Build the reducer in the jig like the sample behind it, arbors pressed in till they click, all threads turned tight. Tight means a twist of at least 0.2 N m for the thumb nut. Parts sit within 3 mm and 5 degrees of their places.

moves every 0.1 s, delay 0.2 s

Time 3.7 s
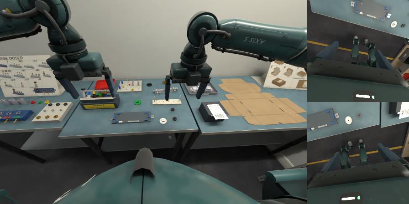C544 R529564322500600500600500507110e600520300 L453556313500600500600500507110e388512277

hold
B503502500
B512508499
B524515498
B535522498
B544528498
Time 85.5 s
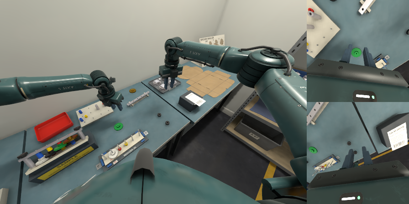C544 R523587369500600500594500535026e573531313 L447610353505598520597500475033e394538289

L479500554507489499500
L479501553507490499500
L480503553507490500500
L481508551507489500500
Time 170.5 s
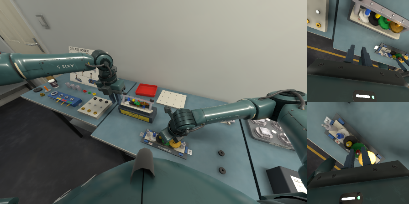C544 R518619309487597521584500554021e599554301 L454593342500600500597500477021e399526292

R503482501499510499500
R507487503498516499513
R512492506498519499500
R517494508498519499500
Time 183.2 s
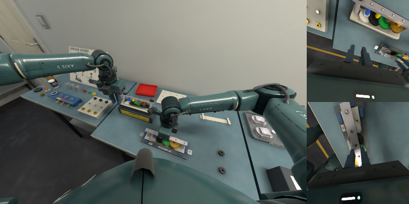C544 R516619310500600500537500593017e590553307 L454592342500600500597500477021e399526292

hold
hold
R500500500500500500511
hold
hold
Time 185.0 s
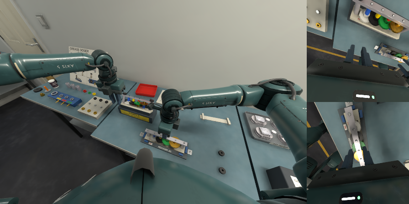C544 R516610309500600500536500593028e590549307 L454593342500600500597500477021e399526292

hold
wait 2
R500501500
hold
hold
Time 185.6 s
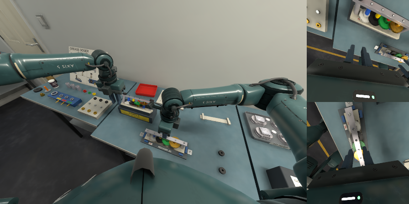C544 R516609309500600500536500593028e590549307 L454592342500600500597500477021e399526292

hold
B500501496
B501504485
B502509469
B504514454
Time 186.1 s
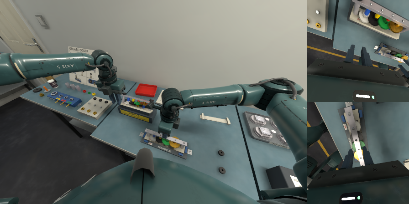C544 R516610309500600500536500593028e590549307 L454592342500600500597500477021e399526292

B505518441
B506520432
B506522427
B507522427
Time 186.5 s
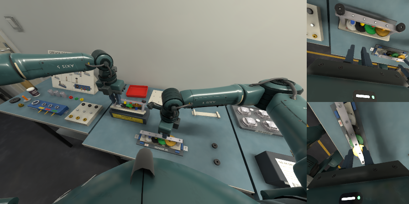C544 R516610309500600500536500593028e590549307 L454593342500600500597500477021e399526292

B506521430
B506518438
B504515450
B503511464
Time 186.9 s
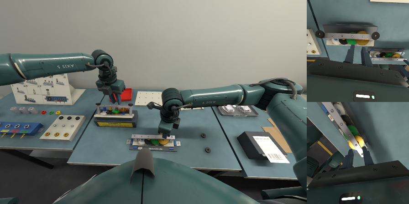C544 R516610309500600500536500593028e591549307 L454593342500600500597500477021e399526292

B501506480
hold
hold
hold
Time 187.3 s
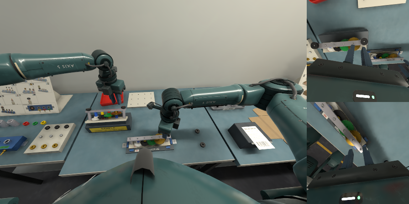C544 R516610309500600500536500593028e590549307 L454593342500600500597500477021e399526292

hold
hold
R510501499500504500511 L495494494
R522501498500509500500 L488491486
R535502497500513500500 L478500475
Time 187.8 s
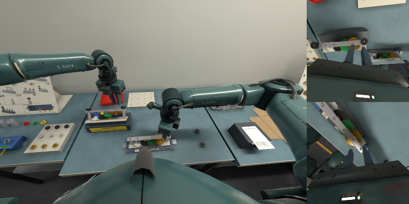C544 R516610309500600500537500593028e592549307 L454592342500600500597500477021e398525291

R542503497500516500500 L471514467
R545503497500518500500 L467523464
R546503497500518500500 L467525464
R546503496500517500500 L469525464
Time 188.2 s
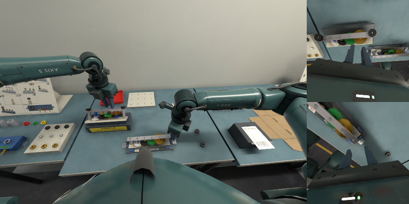C544 R531611308500600500555500584039e607548297 L444594331500600500597500477021e386527281

R547504496500517499500 L470525465
R547505496499517499500 L475521471
R546508497499516500500 L481515479
R538511497500516500500 L491508489
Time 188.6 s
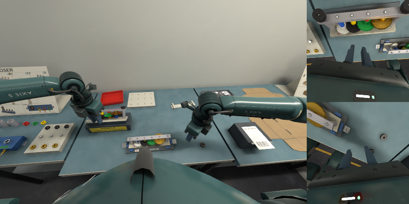C544 R550612307500600501574500567039e622546280 L431605316500600500597500477021e375532267

R528515498500516499500 L497503497
R515523499500513500500
R506530500500508500500
R502528500
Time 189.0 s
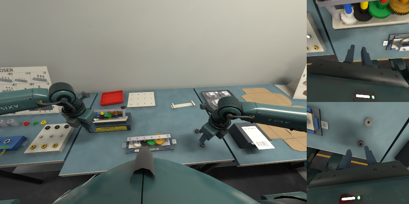C544 R565617306500600500587500549039e628546269 L428607312500600500597500477021e374534263

R500521500
R499511500
hold
hold
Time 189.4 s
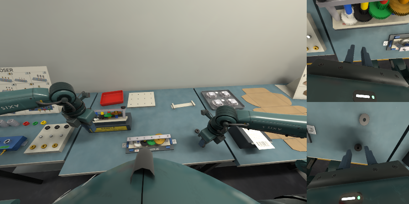C544 R566628305500600500589500545039e627549271 L428607312500600500597500477021e374534264

hold
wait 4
R501507501
R502514501
R501514500
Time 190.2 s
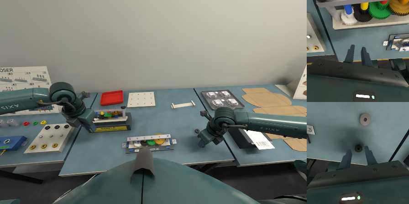C544 R565629306500600501589500545039e627549271 L428607312500600500597500477021e374533264

R500508500e498499504
R500503500e499497503
Re500498501
hold
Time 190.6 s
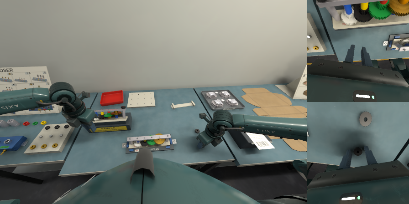C544 R566633306500600500589500545039e626550272 L428607312500600500597500477021e374534264

R500500500500500500461
hold
hold
hold
hold
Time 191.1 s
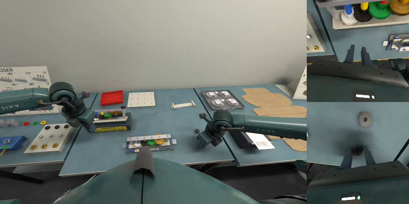C544 R566633306500600500589500545026e626550272 L428607312500600500597500477021e374533264

hold
R500498500
R500487500
R498475500500499500500
R486469500500494500500
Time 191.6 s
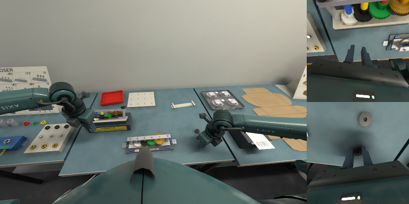C544 R566632306500600500589500545025e627549271 L428607312500600500597500477021e374533264

R473470501500488500500
R460474501499487500500
R453479501499488500500
R449483500500489500500
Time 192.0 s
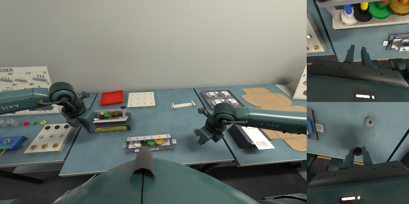C544 R558620306500600501584500554025e623548278 L428607312500600500597500477021e374533264

R448485500500488500500
R448486501500488500500
R448485501500488500500e454497539
R448485501500488500500
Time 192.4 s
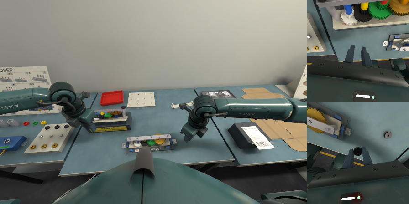C544 R537613306500600500573500568025e608550296 L428607312500600500597500477021e374533264

R448485501500487501500
R448485500500487501500
R448485500500488501500
R448485501501488500500
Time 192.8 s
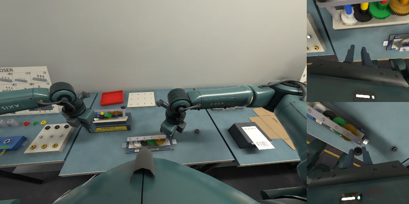C544 R515607307500600500560500580025e587548309 L428607312500600500597500477021e374534264

R449485501501488500500
R449486500500488500500
R449487501500489501500
R450493501500487501500
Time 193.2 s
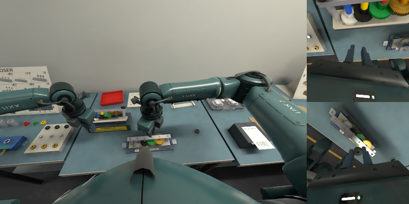C544 R494600307501600500545500589025e565545315 L428607312500600500597500477021e374534264

R455501501501486501500
R471518500501489500500
R488532500500494500500
R499533500
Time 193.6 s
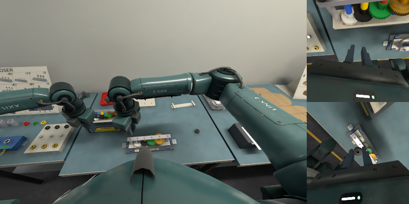C544 R474599307500600500528500596025e548545314 L428607312500600500597500477021e374534264

R501524500
R501512500
hold
hold
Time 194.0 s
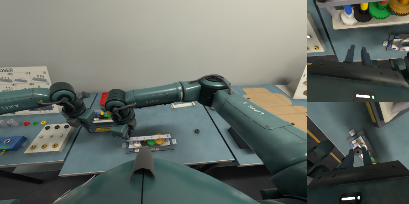C544 R473610307500600500525500597025e547550314 L428607312500600500597500477021e374534264

R500502499
R500505499501500500500
R500505499
R500504499500501500500
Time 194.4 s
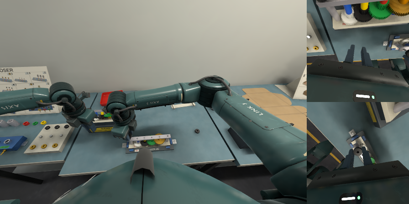C544 R473611307500600500525500597025e547551314 L428607312500600500597500477021e374534264

R500504500500506500500
R500504500500512500500
R500503500500516500500
R500503500500517500500
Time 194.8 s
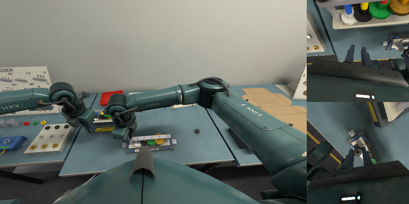C544 R473613307500600501530499595025e547552313 L428607312500600500597500477021e374534264

R500504500500517501500
R500504500500515501500
R500502500500509500500
hold
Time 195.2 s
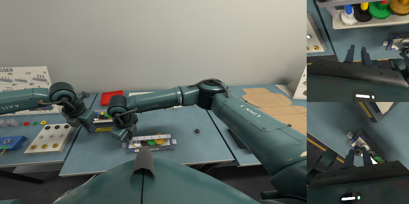C544 R473615307500600501552500585025e547553313 L428607312500600500597500477021e374534264

hold
R500500500500500500510
R500496500500500500507
R500484500500501500500
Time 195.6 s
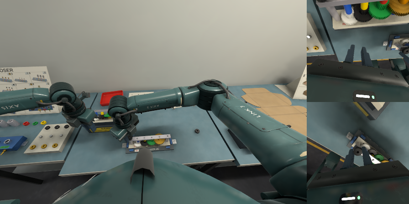C544 R473615307500600500557500582025e547553313 L428607312500600500597500477021e374534264

R504473501500502500500
R522474505500505500500
R541482509500508500507
R553492511500508500500
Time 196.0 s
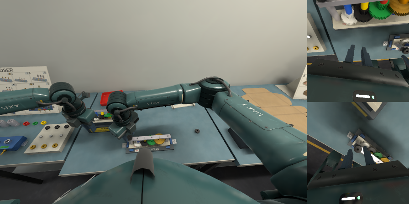C544 R475607307500600500559500581032e551549314 L428607312500600500597500477021e374534264

R556498512500507500500
R556502512500507500500
R556504512499508499500
R557505511499508499500
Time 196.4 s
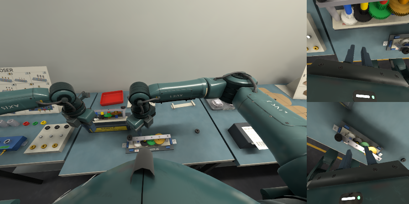C544 R496604311499600501568500574039e574547313 L428607312500600500597500477021e374534264

R556504512500508500500
R556503512500508500500
R556503512500508500500
R556504512500508499500
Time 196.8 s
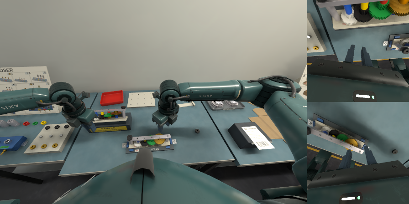C544 R520606316499600501576500565039e597547304 L428607312500600500597500477021e374534264

R556504512500508499500
R556504512500507500500
R555506511500507500500
R553512511500508500500
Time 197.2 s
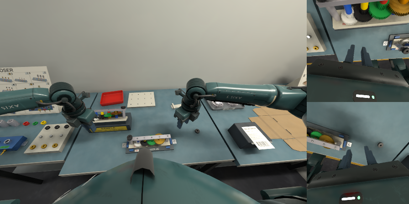C544 R543607321500600501583500556039e614546290 L428607312500600500597500477021e374534264

R547520510500509500500
R530534506500507499500
R511544502
R500540500
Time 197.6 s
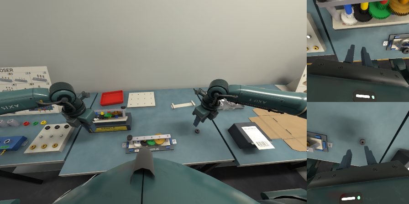C544 R564614325499600501589501546039e622547279 L428607312500600500597500477021e374534264

R499527500500500500500
R499513500
R500505500
hold
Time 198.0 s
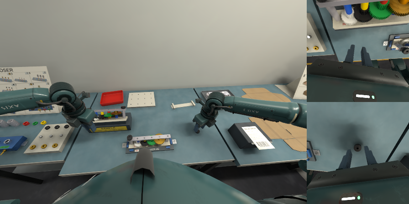C544 R565628325500600500589500545039e621551281 L428607312500600500597500477021e374534264

hold
R500506500500501500500
R499511500
R499512499
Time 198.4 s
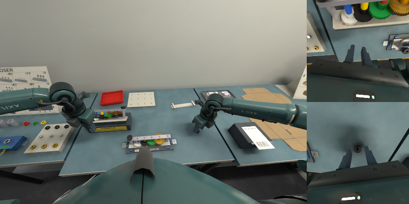C544 R565629326500600500589500545039e621552281 L428607312500600500597500477021e374534264

R500507500
R500503500
hold
hold
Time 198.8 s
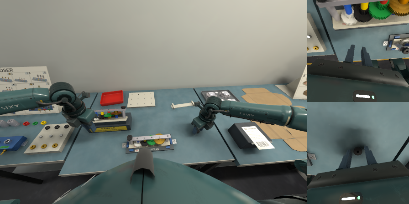C544 R565633326500600500590500544039e620553281 L428607312500600500597500477021e374534264

R500500500500500500461
hold
hold
hold
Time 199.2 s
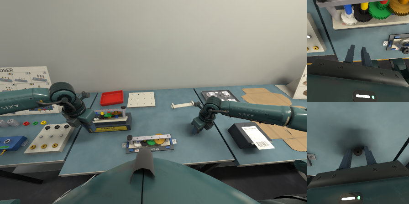C544 R565633325500600500590500544028e620553281 L428607312500600500597500477021e374534264

hold
hold
R500498500
R497489499
R492477497500499500500
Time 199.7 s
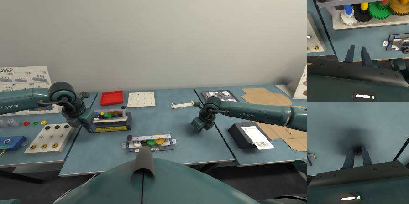C544 R565633325500600500590500544023e620553281 L428607312500600500597500477021e374534264

R480469494
R469466490500499500500e492489514
R462467487e487491520 Le499496501
R460469486499499500500
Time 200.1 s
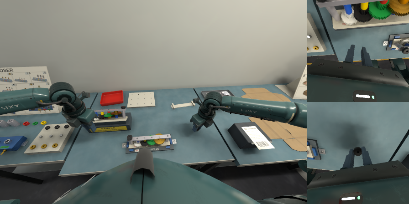C544 R557621323499600501589500545023e619550284 L428607312500600500597500477021e374534264

R458470486499498500500
R458470487
R458471486500499500500
R457473486500499500500
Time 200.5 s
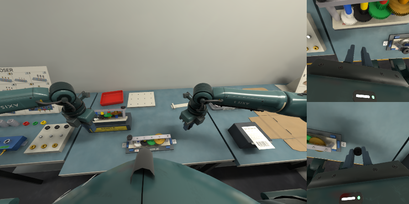C544 R540608317500600500588500547023e611547294 L428607312500600500597500477021e374532264

R456476485500498500500
R457484486
R472508491
R488530496500499500500
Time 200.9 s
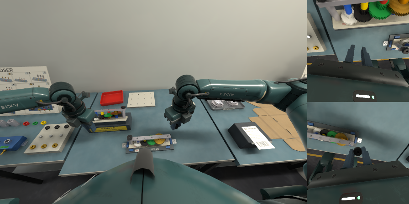C544 R522599311500600501587499549023e596545305 L428607312500600500597500477021e374532264

R498534499
R500524500
R500512500500500501500
hold
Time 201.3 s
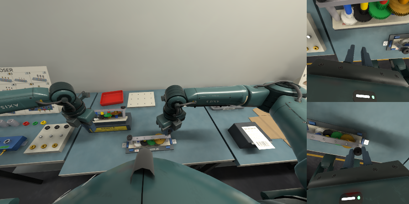C544 R519610310500600500587499550023e593551306 L428607312500600500597500477021e374532264

hold
R500500500
R500501500
R500504499
R501506499500501499500
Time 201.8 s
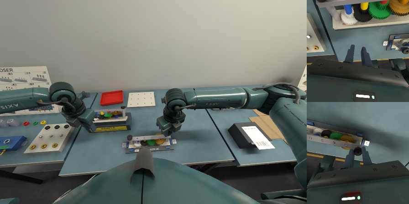C544 R519611310500600500587500550023e594552305 L428607312500600500597500477021e374532264

R501506499500507499500
R500505500500513500500
R500504500500516501500
R500503500500516500500
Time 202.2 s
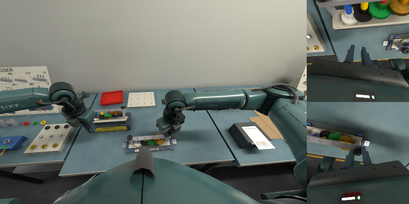C544 R519613310501600500590499544023e593553305 L428607312500600500597500477021e374532264

R500503500500516500500
R500504500500515500500
R500503500500510500500
hold
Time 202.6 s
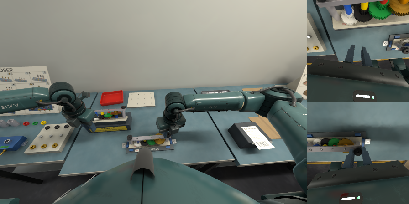C544 R519614310500600500598500522023e593555304 L428607312500600500597500477021e374532264

hold
L510497498500502500518
L523493496500504500500
L536489495500506500500
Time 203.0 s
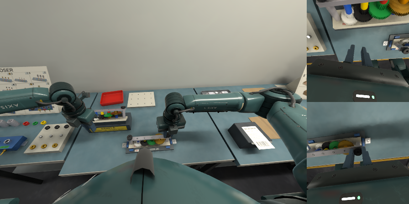C544 R519615310500600500599500516023e593555304 L428607312500600500597500477021e374532264

L543487494500507500500
L547485493500508500500
L548485493500509500500e527488533
L548486493500508500500e531487533
